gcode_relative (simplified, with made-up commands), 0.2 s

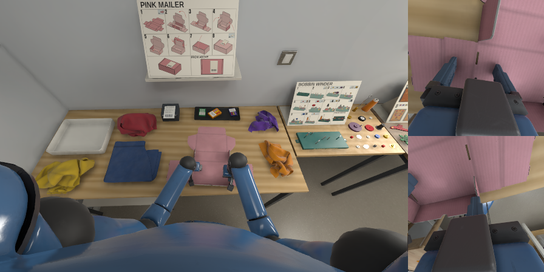R 393 -107 85, 2 0 -100, -1 -100 0, 0. L 461 108 18, 31 0 -95, 0 -100 0, 86. Base. Camera 94 7 919, 55 5 -83, 9 -100 0

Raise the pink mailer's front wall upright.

T1 G91 G1 X3.5 Y0.7 Z-0.2 A0.0 B0.0 C0.0 S1.2
T2 G91 G1 X-1.8 Y-0.2 Z1.1 A0.0 B-7.1 C0.0 S86.5
